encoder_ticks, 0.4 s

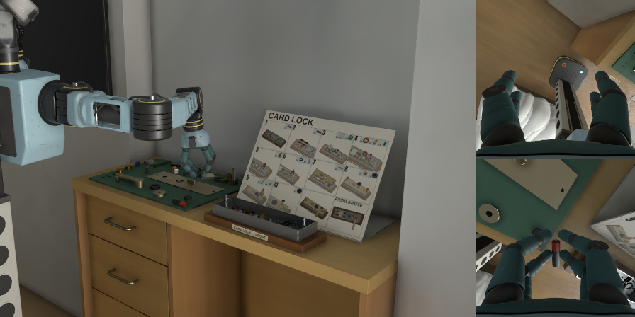R joints 87 101 -88 127 -96 83 -89, 365 -410 103, 14 -4 -99, 43 -90 10, 9, tips 19 -13 131, 19 12 130, -19 14 131, -19 -13 131. L joints 128 86 -95 134 -64 111 -14, 299 301 257, 0 0 -100, 39 -92 0, 112, tips 19 66 131, 19 -66 131, -19 -66 131, -19 66 131. Torso joints 650. Base. Camera -967 -1399 613, 81 52 -27, 54 -84 0
3041,3192,1042,3494,954,2987,1039,9,19,-13,131,19,12,130,-19,14,131,-19,-13,131,3508,3026,970,3571,1323,3317,1885,112,19,66,131,19,-66,131,-19,-66,131,-19,66,131,650,0,0,2048

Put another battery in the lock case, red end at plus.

3019,3247,1071,3437,879,3073,1456,9,19,-13,130,19,12,130,-19,10,130,-19,-10,130,3510,3022,973,3566,1327,3320,1886,112,19,66,131,19,-66,131,-19,-66,131,-19,66,131,647,0,0,2048
